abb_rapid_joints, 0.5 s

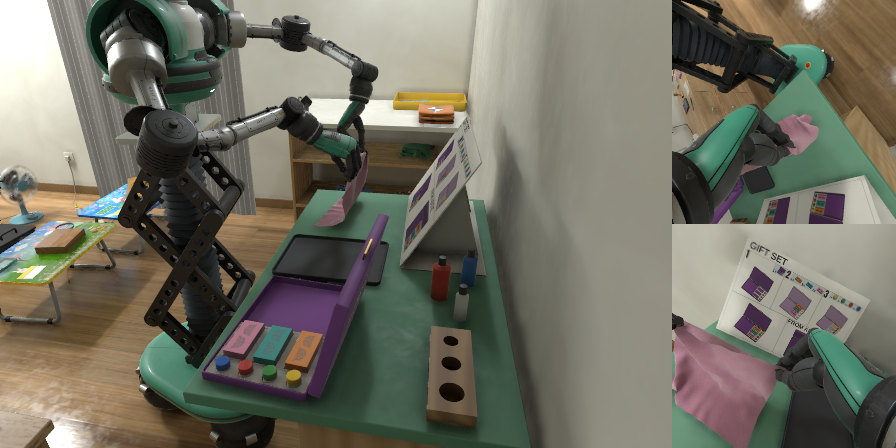R joints 36 52 -61 123 12 -64 84, 462 -105 963, 20 26 -95, 98 -13 17, 0, tips 13 40 125, 20 49 125, 4 48 126, -13 47 122, -28 49 109. L joints 87 36 -103 84 108 -72 -145, 487 100 960, 42 -31 -85, 90 2 43, 0, tips 9 -42 124, 20 -47 125, 4 -53 127, -13 -47 122, -27 -49 110. Torso joints 367. Base. Camera 499 -1200 1358, -6 89 -45, 100 6 -2
T_ROB_R: MoveAbsJ [36.1,51.5,-61.5,122.7,11.8,-63.7,83.8], vmax, fine, tool0;
T_ROB_R: g_MoveTo 0.0;
T_ROB_R: Set_thumb [13.0,40.1,124.6];
T_ROB_R: Set_index [20.5,48.6,125.1];
T_ROB_R: Set_middle [4.0,48.5,125.7];
T_ROB_R: Set_ring [-12.7,47.5,122.0];
T_ROB_R: Set_little [-28.1,48.7,109.3];
T_ROB_L: MoveAbsJ [87.0,35.8,-102.7,84.4,108.2,-71.8,-145.5], vmax, fine, tool0;
T_ROB_L: g_MoveTo 0.0;
T_ROB_L: Set_thumb [9.0,-42.5,124.0];
T_ROB_L: Set_index [20.4,-47.2,124.6];
T_ROB_L: Set_middle [3.7,-53.3,127.2];
T_ROB_L: Set_ring [-12.5,-46.8,121.8];
T_ROB_L: Set_little [-27.2,-49.0,109.6];
Set_torso [367.4];
Set_base [0.0,0.0,0.0];

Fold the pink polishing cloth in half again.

T_ROB_R: MoveAbsJ [38.2,45.5,-61.8,108.9,12.2,-57.7,79.5], vmax, fine, tool0;
T_ROB_R: g_MoveTo 0.1;
T_ROB_R: Set_thumb [16.8,58.8,117.6];
T_ROB_R: Set_index [19.5,38.0,120.7];
T_ROB_R: Set_middle [4.9,42.9,123.0];
T_ROB_R: Set_little [-28.0,48.7,109.3];
T_ROB_L: MoveAbsJ [82.1,25.1,-101.0,64.4,108.4,-73.4,-153.4], vmax, fine, tool0;
T_ROB_L: Set_thumb [17.0,-59.8,117.7];
T_ROB_L: Set_index [19.7,-39.1,121.5];
T_ROB_L: Set_middle [4.9,-44.3,122.9];
T_ROB_L: Set_ring [-12.5,-46.4,121.8];
T_ROB_L: Set_little [-27.1,-49.0,109.6];
